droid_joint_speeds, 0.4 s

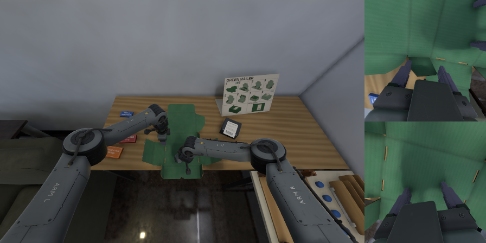R joints 69 11 -110 81 -52 -26 130, 471 1 18, 23 11 -97, 42 -91 0, 80. L joints 77 13 -103 59 -68 -6 47, 583 120 81, 7 2 -100, -100 -1 -7, 70. Torso joints 488. Base. Head 0 57. Camera 231 0 828, 54 0 -84, 0 -100 0

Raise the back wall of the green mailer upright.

[0.01, 0.00, 0.00, -0.01, 0.00, 0.01, -0.01, 0.15, 0.02, 0.19, 0.10, 0.44, -0.13, -0.05, 0.19, 0.63, 0.000, 0.000, 0.000, 0.000, 0.00, 0.00]
